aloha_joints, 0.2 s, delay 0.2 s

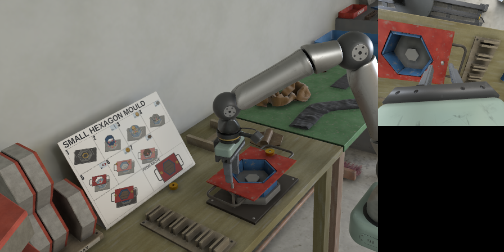R joints 84 17 40 99 -12 67 36, 337 -370 930, 0 0 -100, 97 23 0, 39. Torso joints 353. Base. Camera 1163 290 1660, -63 -62 -46, -65 75 -11
[1.462, 0.303, 0.690, 1.736, -0.205, 1.175, 0.621, 0.35, 0.353, 0.000, 0.000, 0.000]

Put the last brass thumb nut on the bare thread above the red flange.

[1.464, 0.301, 0.690, 1.738, -0.203, 1.174, 0.618, 0.35, 0.353, 0.037, 0.000, 0.000]
